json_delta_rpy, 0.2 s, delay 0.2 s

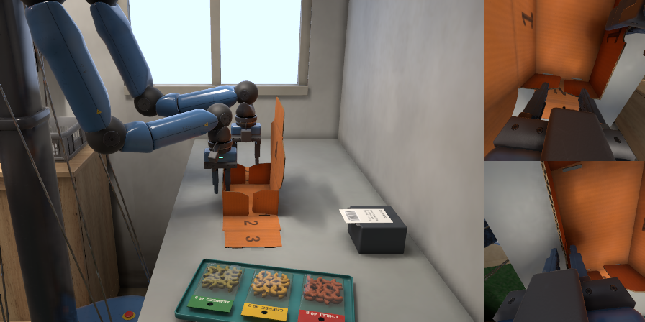R 444 4 49, 3 0 -100, 100 1 3, 24. L 518 138 90, 0 0 -100, -100 0 0, 61. Base. Camera 493 -1216 568, 1 94 -33, 100 -1 0

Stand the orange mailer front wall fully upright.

{"right": {"position": {"x": -0.2, "y": -0.7, "z": 26.3}, "rotation": {"roll": 0.1, "pitch": 0.2, "yaw": 0.0}, "grip": 0.28}, "left": {"grip": 0.66}}
